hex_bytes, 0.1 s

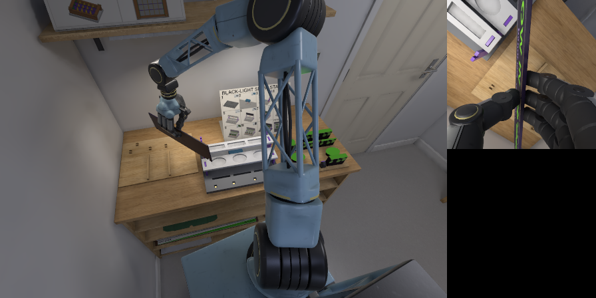R -215 648 660, -2 100 -4, -63 -5 -78, 0, tips 0 -12 175, 30 9 177, 0 10 178, -30 10 177. Base. Camera 1780, 0 77 64, 100 0 0

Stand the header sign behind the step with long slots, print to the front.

84D7B97FE8037FC8E3FFF800800800800800800800800800800800800800800800
